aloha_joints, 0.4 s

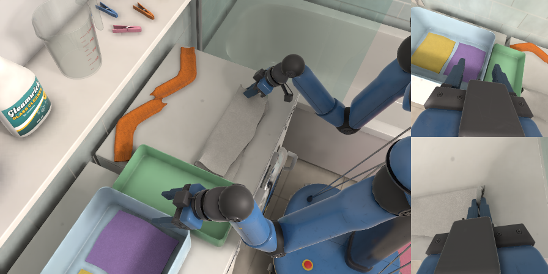R joints -6 7 131 -2 -103 11, 527 -174 905, 57 3 -82, -7 -99 -9, 7. L joints 28 34 129 17 -113 -9, 571 411 1106, 77 11 -63, 11 -99 -3, 63. Torso joints 569. Base. Camera 343 693 1995, 20 -49 -85, -93 -38 0
[0.492, 0.598, 2.249, 0.294, -1.971, -0.152, 0.68, -0.106, 0.125, 2.284, -0.027, -1.806, 0.188, 0.08, 0.569, 0.000, 0.000, 0.000]

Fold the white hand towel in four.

[0.493, 0.597, 2.250, 0.295, -1.971, -0.152, 0.68, -0.270, 0.241, 2.340, -0.208, -1.936, 0.224, 0.04, 0.569, 0.000, 0.000, 0.000]
